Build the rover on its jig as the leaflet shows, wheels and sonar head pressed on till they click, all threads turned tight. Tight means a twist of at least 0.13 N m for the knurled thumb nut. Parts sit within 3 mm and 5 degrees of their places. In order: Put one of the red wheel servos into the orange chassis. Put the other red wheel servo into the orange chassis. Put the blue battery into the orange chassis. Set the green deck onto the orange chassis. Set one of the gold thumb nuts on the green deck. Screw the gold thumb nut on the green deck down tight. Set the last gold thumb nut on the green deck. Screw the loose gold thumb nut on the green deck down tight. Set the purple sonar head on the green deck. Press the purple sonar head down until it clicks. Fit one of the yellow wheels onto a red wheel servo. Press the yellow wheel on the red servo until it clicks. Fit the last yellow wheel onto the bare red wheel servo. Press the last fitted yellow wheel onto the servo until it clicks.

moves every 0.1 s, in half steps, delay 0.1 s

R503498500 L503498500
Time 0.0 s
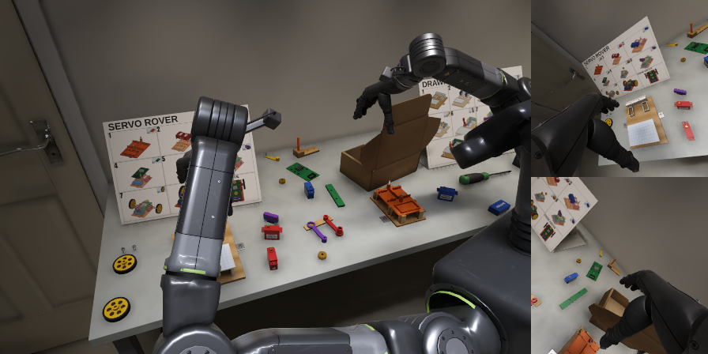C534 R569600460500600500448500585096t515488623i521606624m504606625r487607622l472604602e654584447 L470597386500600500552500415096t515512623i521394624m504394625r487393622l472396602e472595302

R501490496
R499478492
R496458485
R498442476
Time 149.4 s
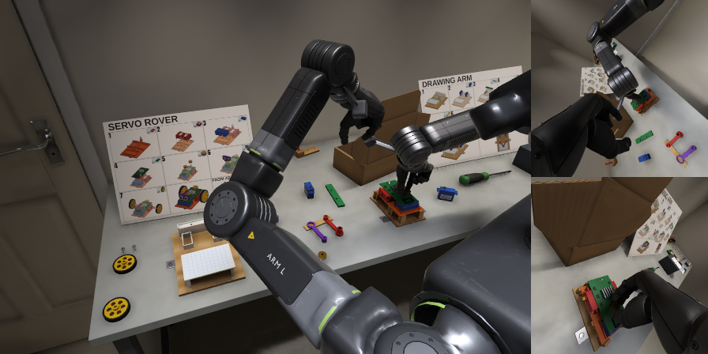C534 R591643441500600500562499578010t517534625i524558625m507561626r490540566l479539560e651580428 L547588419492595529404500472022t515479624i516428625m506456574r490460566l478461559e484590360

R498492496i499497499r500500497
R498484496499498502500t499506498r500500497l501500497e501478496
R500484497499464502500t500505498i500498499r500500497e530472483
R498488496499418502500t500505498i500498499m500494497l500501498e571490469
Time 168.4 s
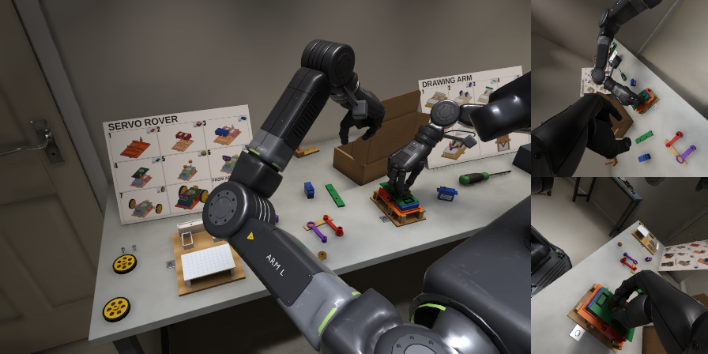C534 R591642441500600501402500478007t513536624i523558626m507557624r490540566l479539559e681588412 L546588418492595529404500472022t515479624i516428625m506456574r490460566l478461559e484590360

R503512500500594500500
R503512500498588499500m499502503
R504512498498586499500t503500501
R504514498498586499500t503500501
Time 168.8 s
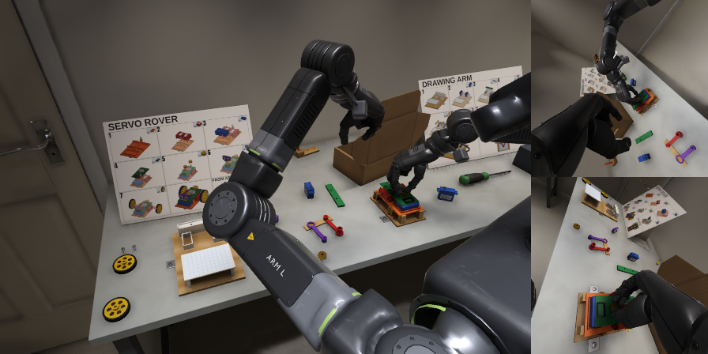C534 R591642440500600500408500539007t515536624i523558626m506558624r490540566l479539559e687590406 L546588418492595529404500472022t515479624i516428625m506456574r490460566l478461559e484590360

R506514499500588497500e492492511
R501512498500588500500
R500512497500592500500
R498512496500600500500t502497501m500497499
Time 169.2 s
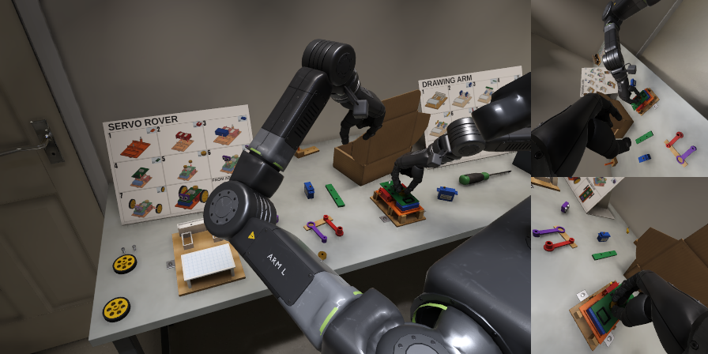C534 R592643441500600500447500585006t514538624i523557625m506561627r490540566l479539559e683588410 L547588419492595529404500472022t515479624i516428625m506456574r490460566l478461559e484590360

R495512496500608500500t503496501e413474569
R495510496500614500500t504495501m500496498e392470574
R497510498501618498500t506494502e377476570
R498510496501622498500i501503501m500495498e375482559
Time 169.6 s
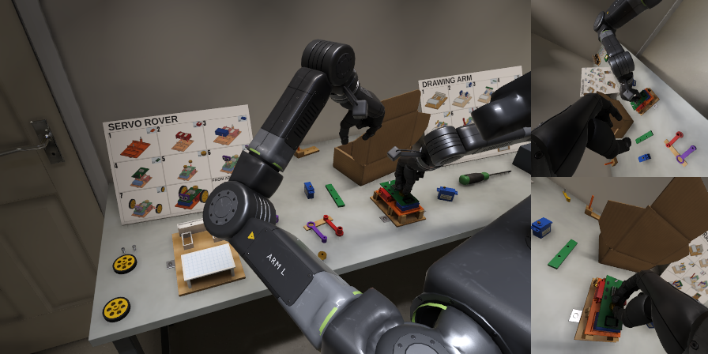C534 R591643441500600499521501598005t512538623i523555625m506560627r490540566l479539559e664582423 L546588419492595529404500472022t515479624i516428625m506456574r490460566l478461559e484590360

R496510495501600498500t507494502i501504501m500496498e400478540
R496510495501556498500t508494502m500495498e446482519
Rt508493502i501505501m500494497
Rt508493502
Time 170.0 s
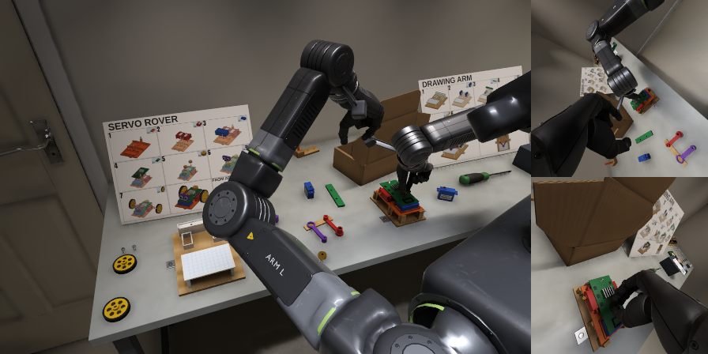C534 R591643441501600500562500578007t514538624i524559626m506559626r490540566l479539559e651579428 L546587419492595529404500472022t515479624i516428625m506456574r490460566l478461559e484590360

Rt508493502i500499500
R495508496
R495496496i499498500m500495498e496488499
R495482496t507489502i499501499m500497497e498472493
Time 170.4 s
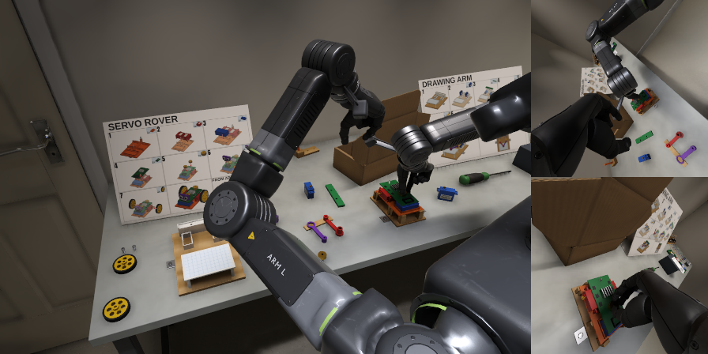C534 R592642441501600499562500578008t517536624i524559626m507559626r490540566l479539559e651578428 L546588419492595529404500472022t515479624i516428625m506456574r490460566l478461559e484590360

R495464496t505484501i499508499m500504497e503468492
R496450495t498486499i500514500m500512498e503464490
R499462494t495493499m500514502e506472492
Rt494499499
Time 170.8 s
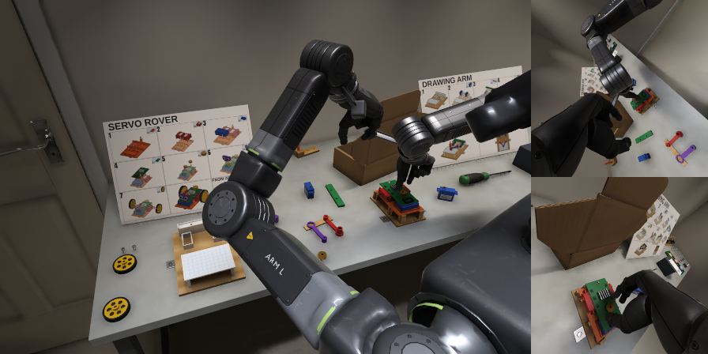C534 R591635440500600500562500579035t519520625i524571625m507568624r490540566l479539559e651571426 L546587419492595529404500472022t515479624i516428625m506456574r490460566l478461559e483590360

R500498500
hold
Rm500501500
hold
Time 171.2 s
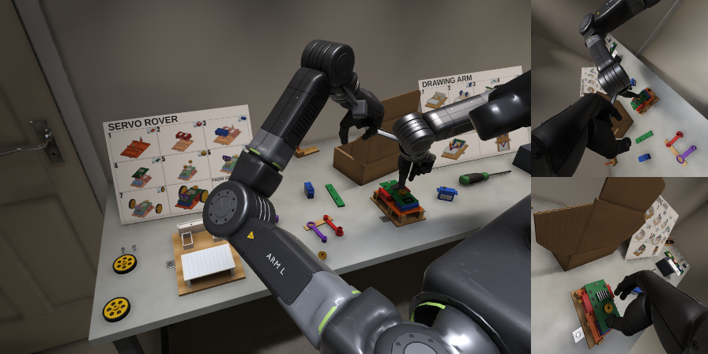C534 R591635441500600500562500578036t515521624i524572625m507572625r490540566l479539559e651571426 L546588419492595529404500472022t515479624i516428625m506456574r490460566l478461559e484590360

hold
R500518497
R498536499502492501500t500503500i500497500m500497500
R500532500500454500500t500509500i500491500m500492500
R500512500500412500500t500512500i500488500m500488500e579518472
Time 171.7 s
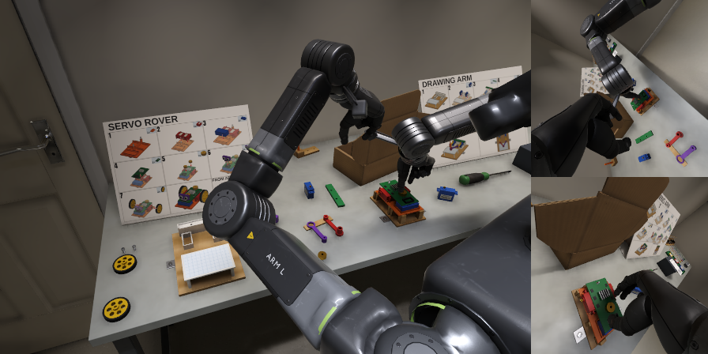C534 R591640441500600500558500582033t515523624i524571625m507571625r490540566l479539559e653574426 L546588419492595529404500472022t515479624i516428625m506456574r490460566l478461559e484590360

R502500497500386500500t500511500i500489500m500489500e612522452
R502496494500380500500t500504500i500494500m500495500
R501494496502386501500t500504500i500497500m500497500
R501496498502394501500t500507498i499495499m500496499r500500499
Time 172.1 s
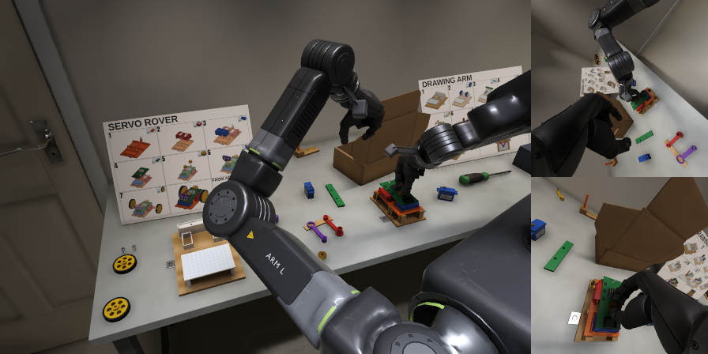C534 R591641441501600499485501599011t515533624i524559626m507559625r490540566l479539559e676580415 L547587419492595529404500472022t515479624i516428625m506456574r490460566l478461559e484590360

R500496500500400503500t500502500i500499500m500499500
R500498500499408502500
R500498500499412502500
R500496500500414503500r500500501
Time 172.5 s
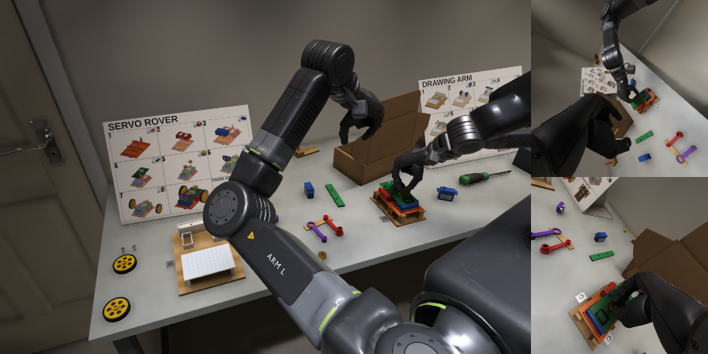C534 R591641441501600500425501567007t515536624i524557626m507558625r490540566l479539559e686587407 L546588419492595529404500472022t515479624i516428625m506456574r490460566l478461559e483590360

R500496500502416501500
R500496500502414501500
R498496499502412501500
R498496499500408500500e466500535 Le500500500
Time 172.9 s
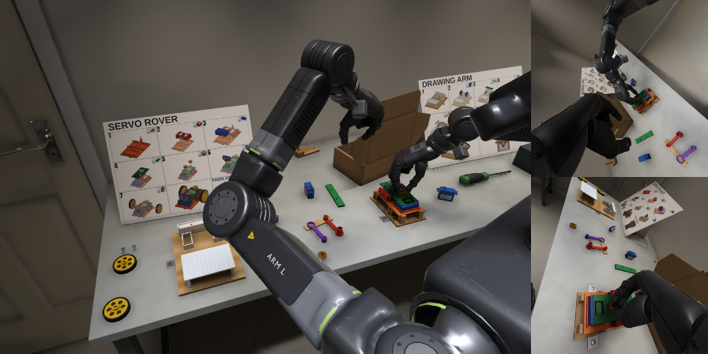C534 R592641441500600500401500513007t515535625i524557626m507558625r490540566l479539559e685587408 L546588419492595529404500472022t515479624i516428625m506456574r490460566l478461559e483590360

R498498499500402500500
R497498498500390500500
R497496498499408502500
R498496496499450502500
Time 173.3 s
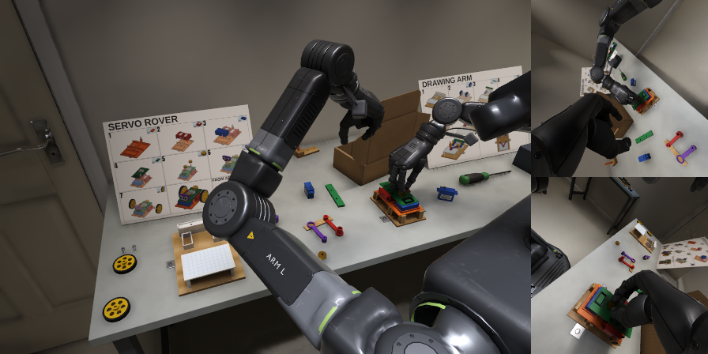C534 R591641442500600500416500446007t515535625i524557626m507558625r490540566l479539559e673587418 L546588419492595529404500472022t515479624i516428625m506456574r490460566l478461559e483590360

R500502497
R502512497
R502516497501524498500
R500510497501570498500
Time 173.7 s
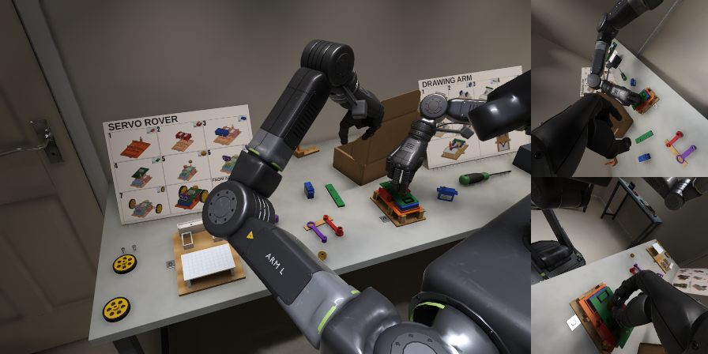C534 R591642441499600500423499437007t515535625i524557626m507558625r490540566l479539559e673588418 L546588419492595529404500472022t515479624i516428625m506456574r490460566l478461559e483590360

R501506498501600498500
R503506500500602500500
R502506501500596500500
R500506503501592498500m499499501
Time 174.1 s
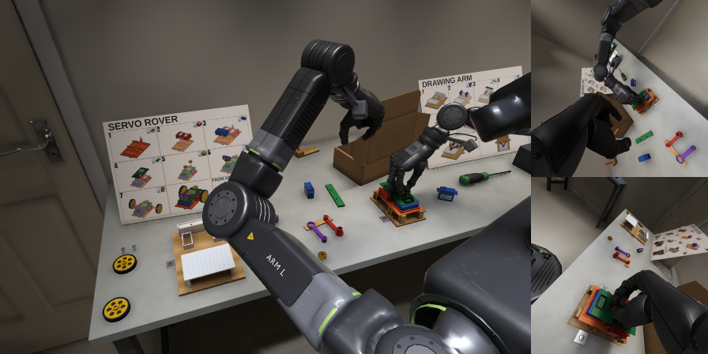C534 R591642440500600500400500494008t515536624i524557626m507559625r490540566l479539559e684590409 L546588418492595529404500472022t515479624i516428625m506456574r490460566l478461559e483590360

R498504499500590500500
R498504496502588501500m499498500
R499504494502588501500i500501500m500499500
R498504493500586500500e487490518
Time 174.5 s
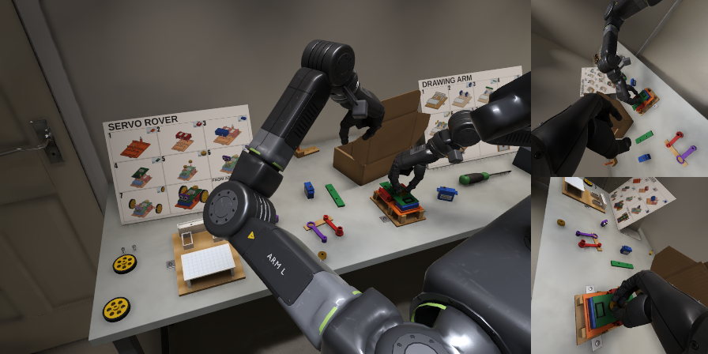C534 R592643441500600500415500553006t513537624i524557626m506558626r490540566l479539559e687591406 L546588419492595529404500472022t515479624i516428625m506456574r490460566l478461559e483590360

R496504495500588500500t503498501
R498504496500594500500t505497501i500501500m500499499e449474547
R496504495502600501500
R496504495502606501500t506496502e404464568
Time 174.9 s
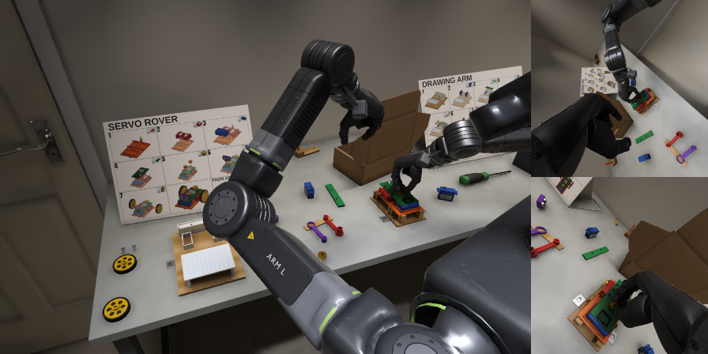C534 R592643441500600499463501593005t512538623i524558625m506558626r490540566l479539559e678586415 L546588419492595529404500472022t515479624i516428625m506456574r490460566l478461559e483590360

R495502496500616500500t506495502
R495502496501618498500t507495502
R495504496501614498500t507494502e387480550
R495504496501580498500
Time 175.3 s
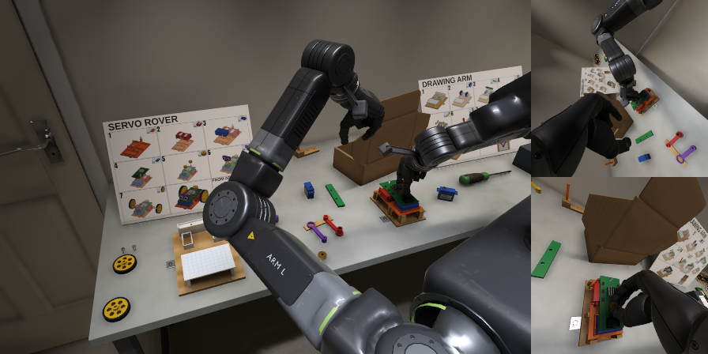C534 R591643441500600500540500592006t514538624i524558625m506559625r490540566l479539559e656581427 L546588419492595529404500472022t515479624i516428625m506456574r490460566l478461559e483590360

hold
Rt506494501m501497499
hold
Rm500497499
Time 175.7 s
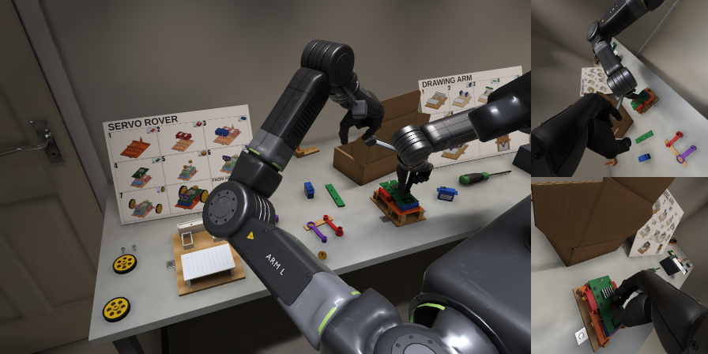C534 R591643441500600500561500579007t515537624i524558625m507559626r490540566l479539559e652580428 L547588419492595529404500472022t515479624i516428625m506456574r490460566l478461559e484590360

R495498496t505494502
R495490496e494486498
R495484496502480501500e513474490 Le502498501
R497486498502436501500t498502499m500496498e554480475
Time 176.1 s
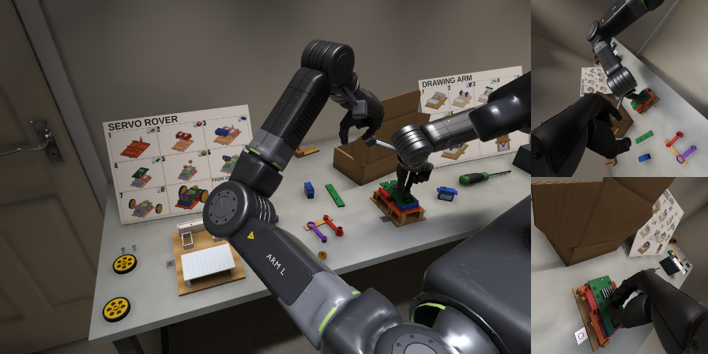C534 R591642441500600500560500580013t520531626i524558625m507559626r490540566l479539559e652577427 L546588419492595529404500472022t515479624i516428625m506456574r490460566l478461559e483590360

R501492496500400500500t496504499m500499499e599516462
R504496495500384500500t495504499m500501501e621538446
R504498498502384501500
R501496498502388501500
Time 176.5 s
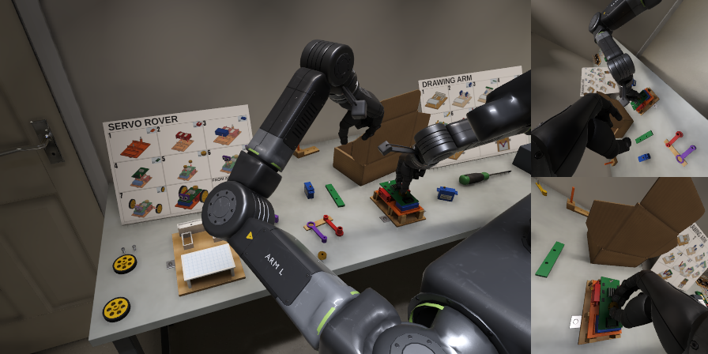C534 R591641441501600499497501600008t516535625i524558625m507557625r490540566l479539559e673582418 L547588419492595529404500472022t515479624i516428625m506456574r490460566l478461559e483590360

R498496499502394501500
R498496499500402503500
R500496500500408503500
R500496500500412503500
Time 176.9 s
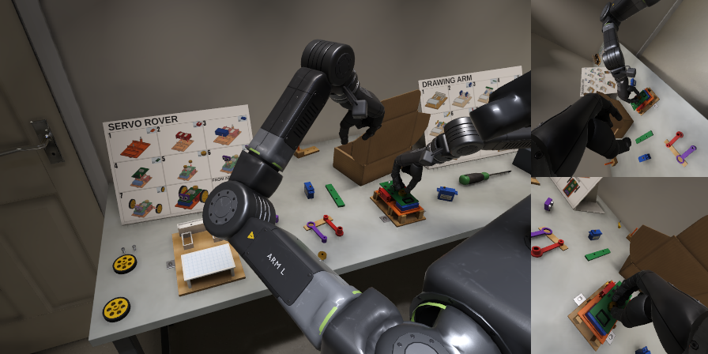C534 R591641441501600500431501573008t515535625i524558625m507558626r490540566l479539559e686588407 L546588419492595529404500472022t515479624i516428625m506456574r490460566l478461559e483590360

R500498500502414501500
R500498500502414501500
R500496500500412500500e482488517 Le500500500
R500496500500410500500 Le505504504
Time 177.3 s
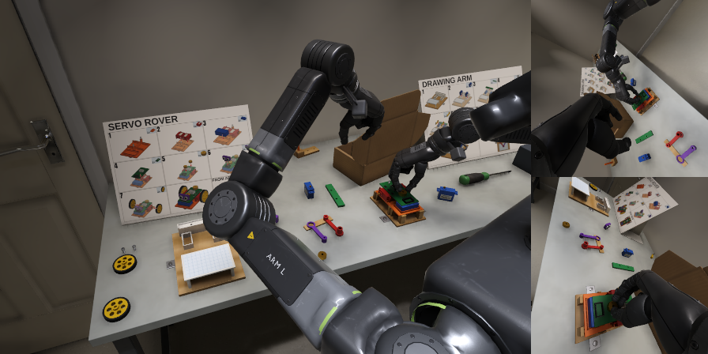C534 R591641441500600500402500521008t515535625i524558625m507558626r490540566l479539559e685588408 L546588419492595529404500472022t515479624i516428625m506456574r490460566l478461559e483590360

R498496499500408500500e459494537
R498498496500396500500
R498500496499394502500
R497510498500428503500
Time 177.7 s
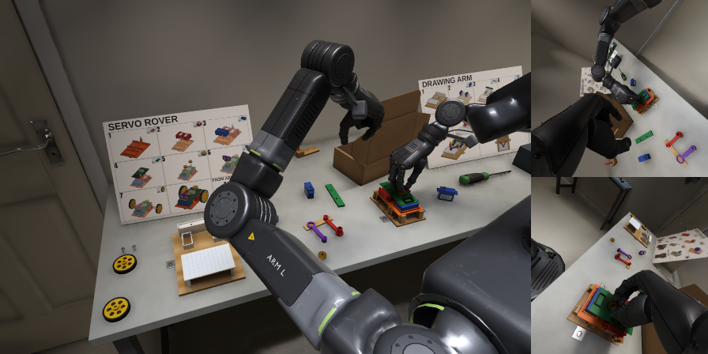C534 R592641441501600500411501454008t515535625i524558625m507558626r490540566l479539559e675587417 L546588419492595529404500472022t515479624i516428625m506456574r490460566l478461559e484591360

R500524497500476500500
R502518497501540498500
R504514498501588498500t500501500m500502501
R506514499500604500500
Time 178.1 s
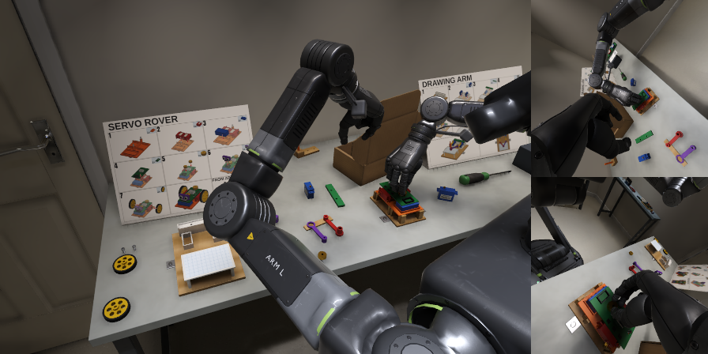C534 R591642441500600501412500452007t513535625i524558625m507556624r490540566l479539559e678588415 L546588418492595529404500472022t515479624i516428625m506456574r490460566l478461559e484590360

R506514499498602499500t503501500m500502502e555508451
R501514498498594499500t504499500
R499512494500588500500t505496501i500499500
R500512493500584500500t506495502m500499500
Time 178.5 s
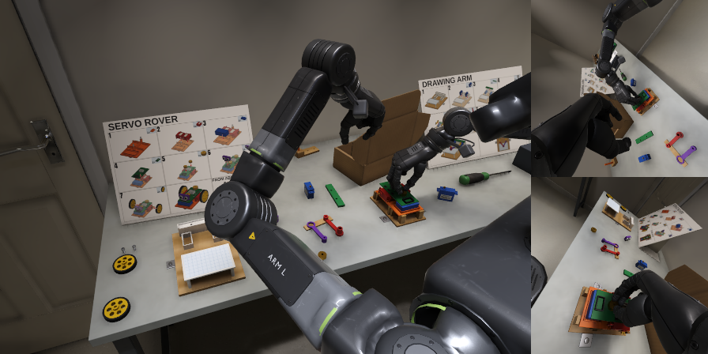C534 R591643442500600501402500518004t511539623i524558625m507559626r490540566l479539559e686590407 L547588419492595529404500472022t515479624i516428625m506456574r490460566l478461559e484590360

R500512493500586500500t507495502
R499512492499586502500t509494502i499499500m500499499
R499510492499588502500t511493503e480488523
R497510490499592502500t513492503e462482537
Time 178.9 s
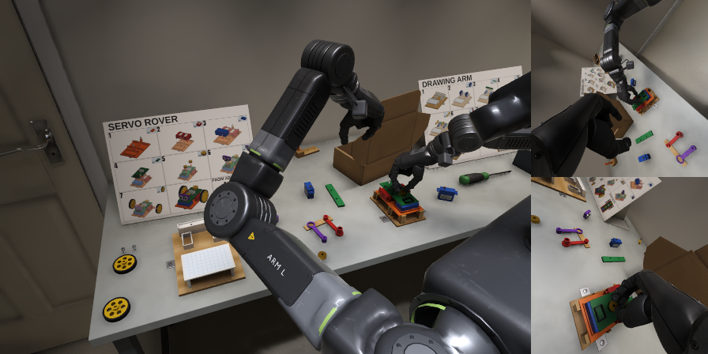C534 R592643442500600501428500569003t509540622i524559626m507557625r490540566l479539559e685589408 L546588419492595529404500472022t515479624i516428625m506456574r490460566l478461559e484590360

R496510489499598502500t514490503i499498499e439472554
R493510490499606502500t515489503
R491508488499614502500t517488504i500498499
R488508489500618503500t519487504
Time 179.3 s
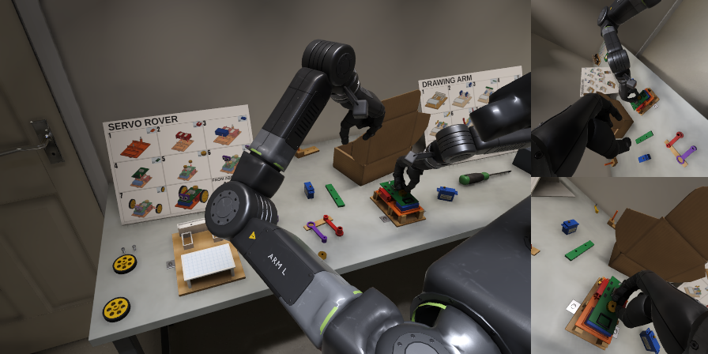C534 R593643442501600500490500599001t509542621i523558625m507558625r490540566l479539559e670583420 L547588419492595529404500472022t515479624i516428625m506456574r490460566l478461559e484590360

R486506489502620501500t520485505i500498500e374484560
R483506490502598501500t521482505e396484542
R480504493503556502500t522479505e442486521
Rt524476506i500499500
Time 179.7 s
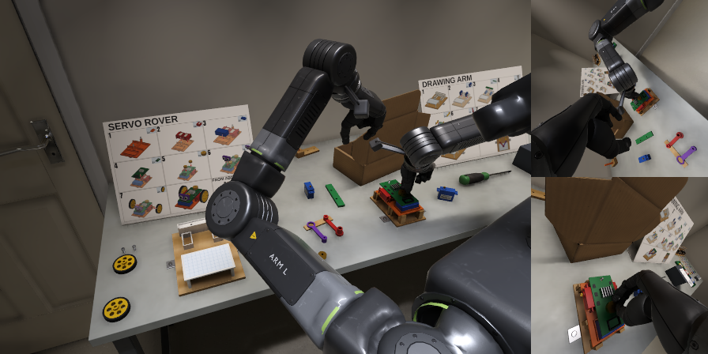C534 R593643441502600500559499581000t509546620i523557625m507558625r490540566l479539559e652580428 L547587419492595529404500472022t515479624i516428625m506456574r490460566l478461559e484590360

Rt525473506
Rt525472506
R483510500t525470505
R488504499t524468505
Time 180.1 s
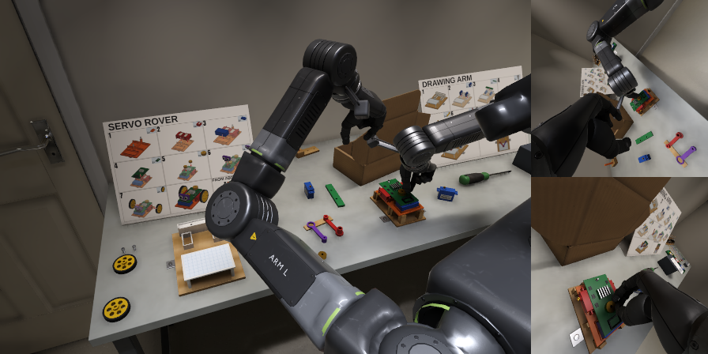C534 R593643441502600500562499579000t511546621i524557626m507558625r490540566l479539559e652579428 L547587418492595529404500472022t515479624i516428625m506456574r490460566l478461559e484590360

R495498496t523467505i500501500e509490494
R495496496t522467505e506484495
R490494497t519468504e504484495
R488494499t517469503e500488497
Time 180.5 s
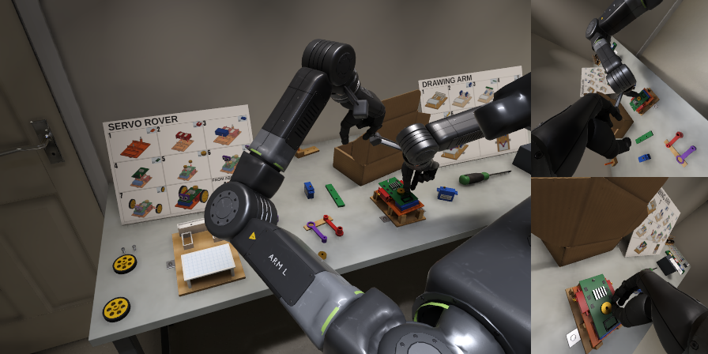C534 R595641440501600501562499579005t518538623i524558626m507558625r490540566l479539559e654577427 L547588418492595529404500472022t515479624i516428625m506456574r490460566l478461559e483591360

R486490499t515467502i500503500m500503501
R480486500t513465499i500509500m500509500e490482500
R476476502t510472495i501515500m500514500e481470498
R482476501t491504499i500513499e485468496
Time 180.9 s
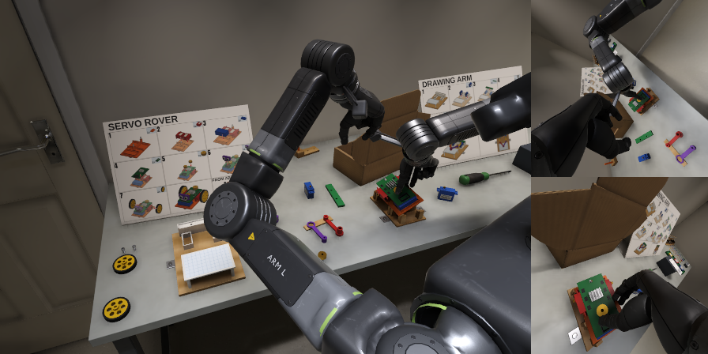C534 R592638441500600500561500579046t533503625i524564626m507564625r490540566l479539559e651572426 L546588419492595529404500472022t515479624i516428625m506456574r490460566l478461559e484590360

R494486498t486518500i500507499e497486498
Rt485522501i500501500
hold
R498498499500500500500t495506499
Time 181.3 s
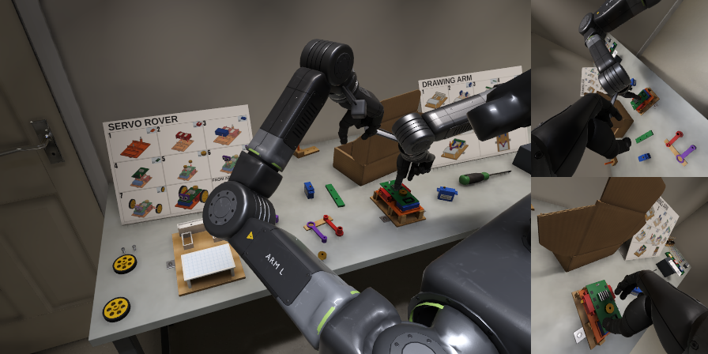C534 R591635441500600500562500579041t518517625i524573625m507572625r490540566l479539559e651570426 L546588419492595529404500472022t515479624i516428625m506456574r490460566l478461559e484590360

R498498499
hold
hold
hold
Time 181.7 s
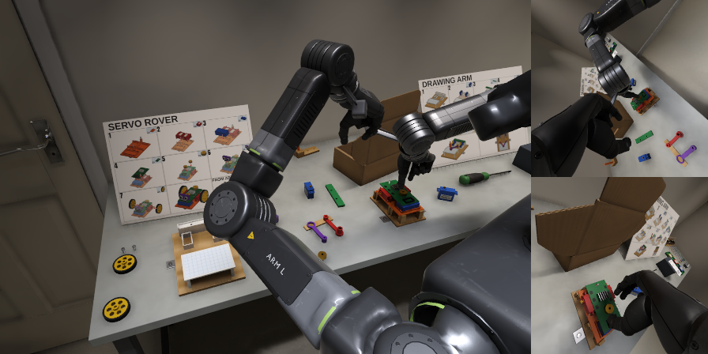C534 R591635441500600500562500579036t515521624i524573625m507572625r490540566l479539559e651570426 L546588419492595529404500472022t515479624i516428625m506456574r490460566l478461559e484590360

R510490493499494502500
R524482488495486504500
R544470481491476506500
R558460473488466509500
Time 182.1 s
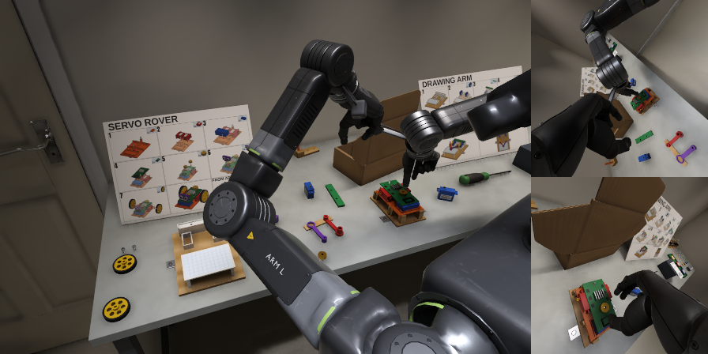C534 R595632439498600497554504584036t515521624i524573625m507572625r490540566l479539559e660571423 L546588419492595529404500472022t515479624i516428625m506456574r490460566l478461559e484590360

R552458464488454509500
R530466460491446506500
R491480458494440501500
R454494458497438498500
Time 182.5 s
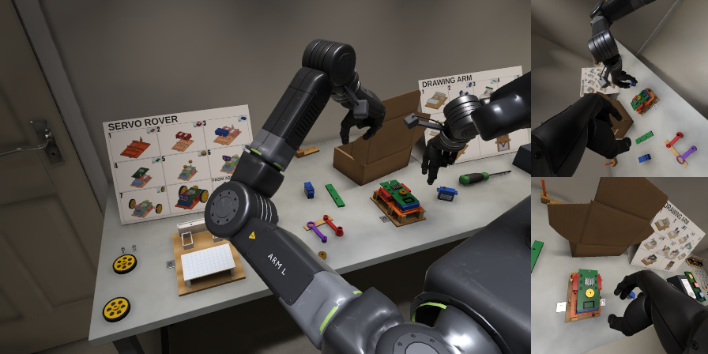C534 R602626432496599489521511597036t515521624i524573625m507572625r490540566l479539559e677577413 L547588419492595529404500472022t515479624i516428625m506456574r490460566l478461559e484590360

R428502456501434496500e472480517
R419508454504434495500e456474525
R418510453505434496500e449476527
R415510453506434499500e447480527
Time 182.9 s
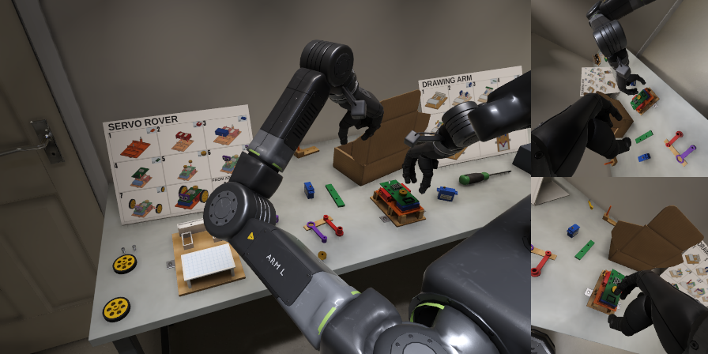C534 R587628423505599491475510596036t515521624i524573625m507572625r490540566l479539559e668572418 L546588419492595529404500472022t515479624i516428625m506456574r490460566l478461559e484590360

R415510453504434501500e444482525
R415510453506434499500
R415510453506434499500
R415512453506434502500
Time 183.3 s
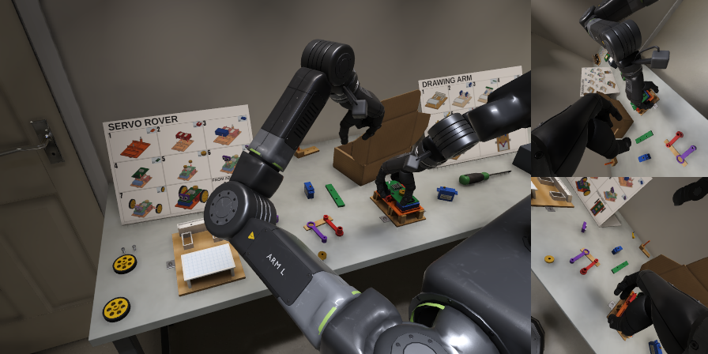C534 R570630414509600498434507575036t515521624i524573625m507572625r490540566l479539559e656568424 L546588419492595529404500472022t515479624i516428625m506456574r490460566l478461559e484590360

R414514455505440504500e433496522
R413516456504448505500
R410522457502468504500
R406530459501488506500
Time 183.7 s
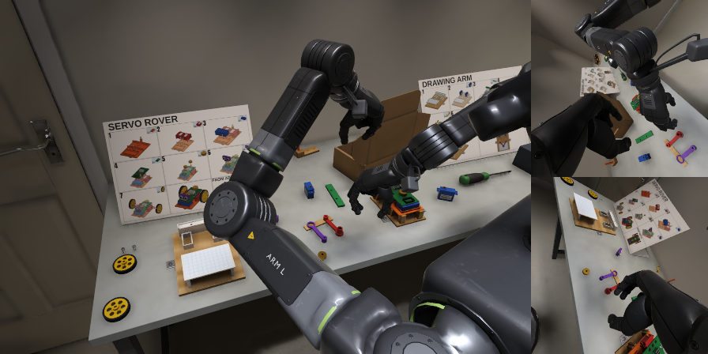C534 R552634405507600504412504547036t515521624i524573625m507572625r490540566l479539559e640568428 L546588419492595529404500472022t515479624i516428625m506456574r490460566l478461559e484590360

R401536462498508509500e374516515
R401540465496522509500e369520504 Le498500499
R415540470497526508500e381526498
R431538475498522506500e406528494
